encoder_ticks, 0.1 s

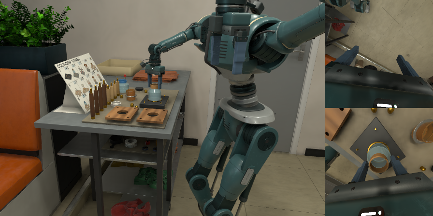R joints 90 103 -111 121 -101 72 -17, 272 -457 122, 1 0 -100, 60 -80 0, 64. L joints 25 118 -6 115 123 -97 19, 290 420 413, 0 0 -100, 0 100 0, 110. Torso joints 456. Base. Camera 603 1025 534, -23 -91 -34, -97 24 2
3074,3225,787,3430,897,2868,1850,64,2338,3396,1980,3360,3444,940,2270,110,456,0,0,2048

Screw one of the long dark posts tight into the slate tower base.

3082,3235,818,3439,914,2903,1845,64,2340,3395,1978,3360,3444,940,2269,110,456,0,0,2048
